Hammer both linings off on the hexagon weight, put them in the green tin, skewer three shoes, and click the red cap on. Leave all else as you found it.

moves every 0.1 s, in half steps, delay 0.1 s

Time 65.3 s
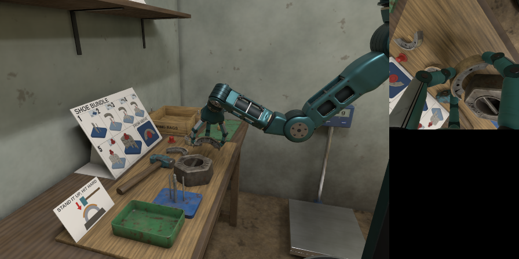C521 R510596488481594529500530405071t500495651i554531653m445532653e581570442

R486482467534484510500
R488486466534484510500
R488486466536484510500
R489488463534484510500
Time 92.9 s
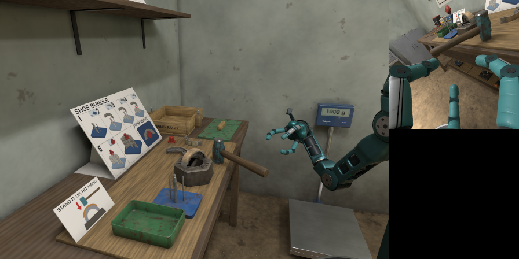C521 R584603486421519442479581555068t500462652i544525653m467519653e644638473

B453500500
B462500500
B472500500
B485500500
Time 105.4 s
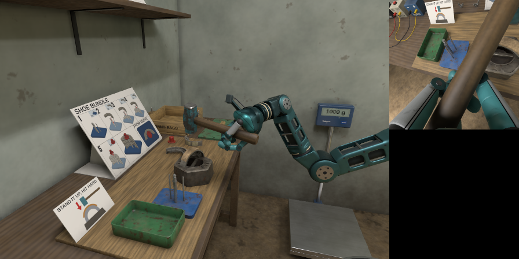C521 R517580427425563481534562571017t500530600i488493620m505497638e607607442

R489460519512500516500
R475424536517502527500t500499505
R471402545520502533500
R472408544522502532500t500500506
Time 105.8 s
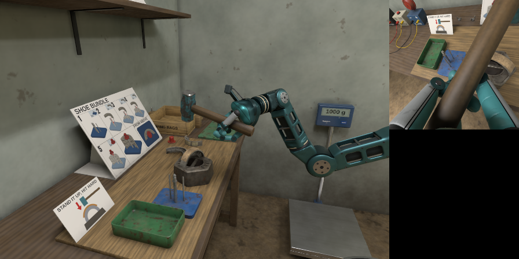C521 R514573430420558483529562573017t500530601i487493620m505497638e605603444

R471410545522502532500
R473416540521504530500
R485444525515502522500
R503488505506500508500t500499504
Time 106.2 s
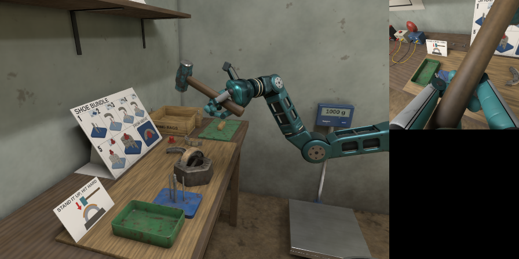C521 R506553441410542491519557580017t500531601i488493620m505497638e601592449

R530578475488500484500
R552664446468500460500
R564750429447500435500
R564754429442500430500
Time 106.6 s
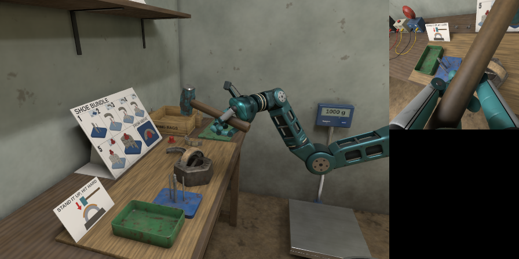C521 R513577434420557482531566569017t500530601i487493620m505497638e605602447

R538566459487500482500t500499505
R506360495537500540500t500498506
R489356519536502538500t500496508
R485436525516502519500t500498507
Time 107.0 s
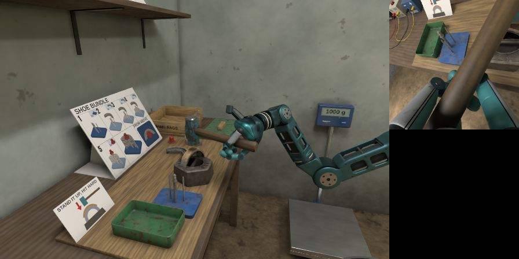C521 R518582427423560479535567566017t500530602i487493619m505497638e611613442

R494508516t500499506
R495506507t500499504
hold
R506488499
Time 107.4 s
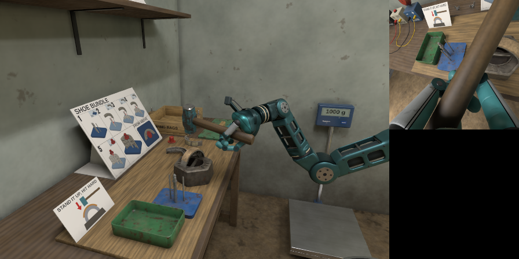C521 R516582430423560480535567566017t500530600i487493620m505497638e608610444

hold
Rt500499505
R496474506510500511500
R484440517515498522500t500499506
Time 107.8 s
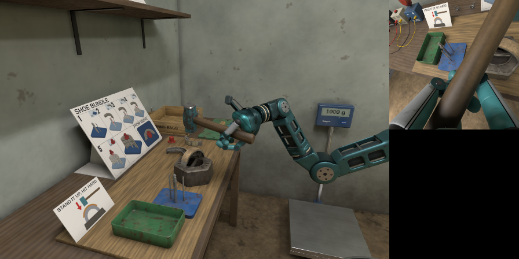C521 R516581430423560480535567566017t500530601i487493619m505497638e608609444

R475410526518498533500
R474402528519498535500
R473404526521498534500
R471406527521498534500t500498504
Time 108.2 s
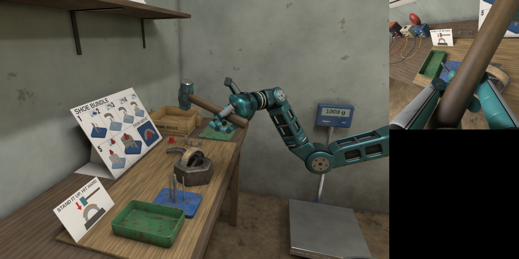C521 R510564436413547483522566572017t500531600i487493620m505497638e605601447

R479426521518498529500
R493458512
R517530490496500497500
R547620460478500473500
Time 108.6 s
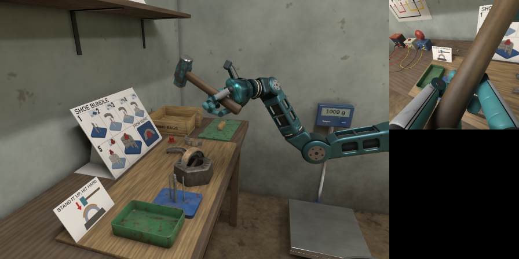C521 R505553439408536485513564576017t500530600i487493619m505497638e602593450

R569712440457500447500t500499506
R579776433440500427500
R564674449461500452500
R526438481518500518500t500499506
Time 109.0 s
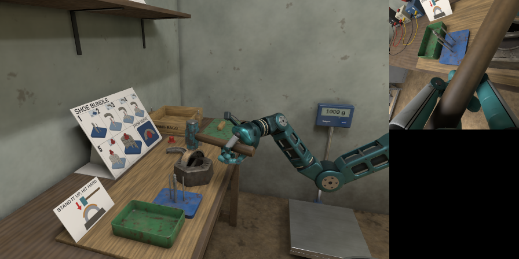C521 R520599427429562467542575551018t500531601i487493619m505497638e614618444

R493340508541500545500t500497509
R477412518518500520500t500496506m513492485
R484486517504500500500t500494505
R492508511t500491506
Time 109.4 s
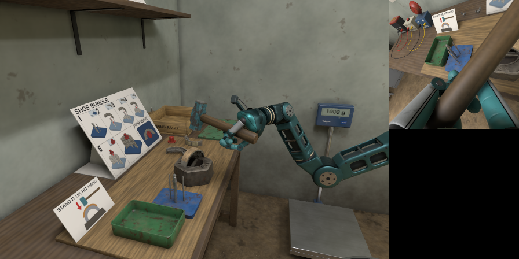C521 R518580428420554475531574560017t500529599i487493620m506497638e611613444

Rt500491506
R507490501t500491509
Rt500493512
R495474507515500508500t500495518
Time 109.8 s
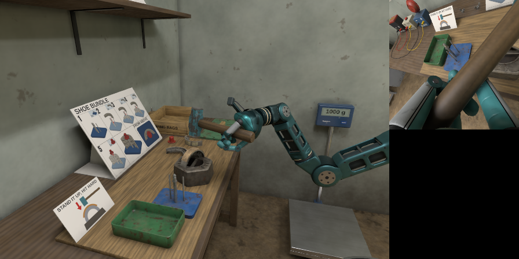C521 R517581429420554474532574559015t500524595i486492618m506497637e611613444

R477440518527498514500
R466410525538498519500
R465400528542498522500
R464402526542498522500
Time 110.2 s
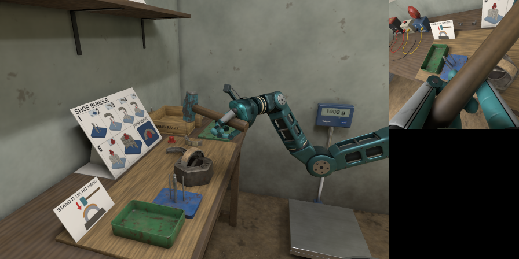C521 R511569433417552481526567570015t500525597i486492619m506497638e606604446

R462404527542498522500t500505508
R472424520533500518500t500506510
R490456511519500513500t500506511
R519528489500500496500t500503512
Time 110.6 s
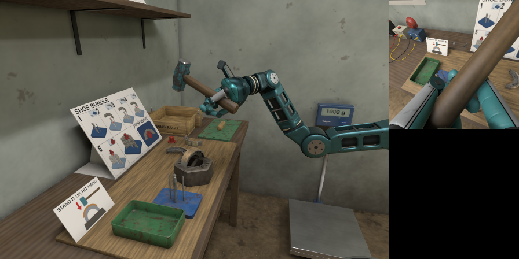C521 R503553439412547490519553582017t500529600i487492620m506497638e600587448

R550618461480500472500t500500511
R571710439458500445500t500497510
R582776430440500425500
R567674446
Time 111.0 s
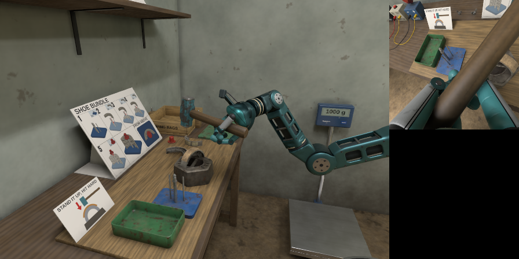C521 R514585429428566477536563569018t500531604i487493620m506497638e604602445

R528436480518500518500
R495336507542500546500t500498504
R480406518524500526500t500494502
R483484524507500505500t500492505
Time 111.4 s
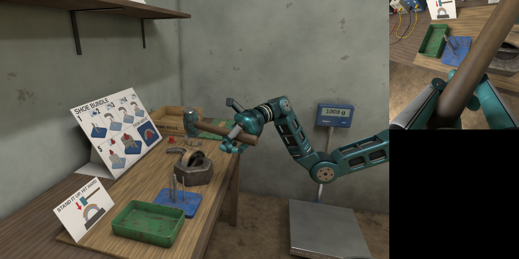C521 R518579426425563479533562571018t500530602i487493620m506497638e607608442

Rt500491506
R497494504t500491505
Rt500491507
hold
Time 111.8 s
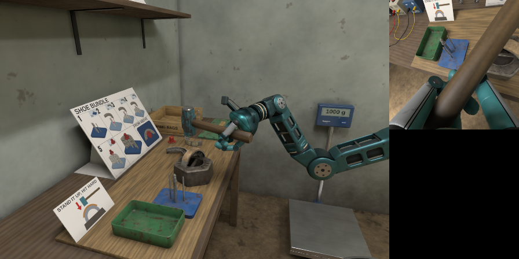C521 R516582428427565478534563570015t500525596i486492619m506496638e606605444

R496472506511502513500
R481438520516502524500
R474408528522500532500t500507511
R474400533525500533500t500510507
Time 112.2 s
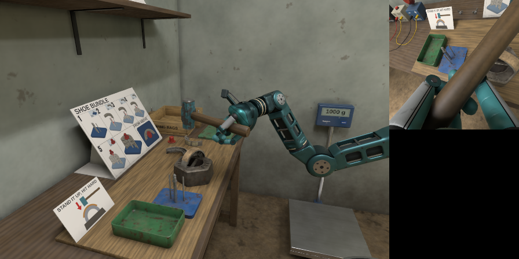C521 R512574431422559481530562572015t500523596i486492618m506496638e605603445

R474402533523500533500t500511504
R472404534523502533500t500508507
R478424524519502526500t500505506
R492458511512500516500t500502505
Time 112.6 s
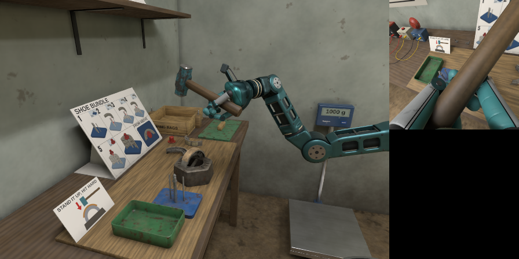C521 R505554438411545488519558579019t500531603i487493620m506496638e601591448

R517532490498500496500
R547620464478500473500
R570710442459500447500
R580776431440500427500
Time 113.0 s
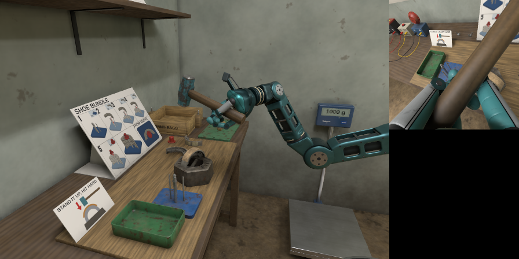C521 R511569434417553482526564572019t500531604i487493620m506496638e603597447

R563674447
R528440480518500518500
R496338506541500545500t500495504
R479404517526498525500t500492504
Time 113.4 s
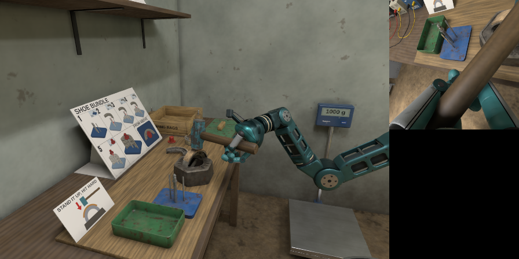C521 R520586425426562474536569563020t500533602i487493619m506496638e612615443

R483484519t500490507
R490510511502500499500t500491506
R498494505505502506500t500491506
Rt500491507
